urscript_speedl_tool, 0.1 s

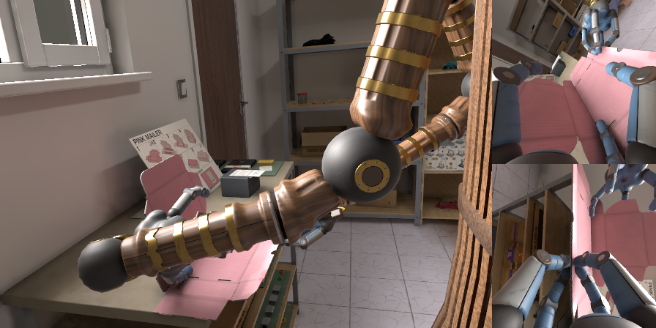R 43 441 912, -88 38 -28, -44 -48 76, 5, tips 0 -13 175, 12 0 174, 2 12 173, -11 -1 173. L -142 354 781, 35 26 90, 90 19 -40, 162, tips 0 91 178, 90 0 179, 0 -91 179, -91 -3 179. Base. Camera 454, -2 25 97, 100 8 0

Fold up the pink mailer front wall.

speedl(in_tool([-0.001, 0.008, -0.008, 0.12, -0.07, 0.11]), a=5) # right
rq_move(255) # right
set_thumb([0.000, 0.000, 0.000]) # right
set_index([0.000, 0.000, 0.000]) # right
set_middle([-0.015, -0.001, -0.002]) # right
set_ring([-0.007, 0.017, 0.000]) # right
speedl(in_tool([-0.001, -0.003, 0.003, 0.00, 0.00, 0.00]), a=5) # left
rq_move(46) # left
set_thumb([0.000, 0.000, 0.000]) # left
set_index([0.000, 0.000, 0.000]) # left
set_middle([0.000, 0.000, 0.000]) # left
set_ring([0.000, 0.000, 0.000]) # left
set_base([0.000, 0.000, 0.00])
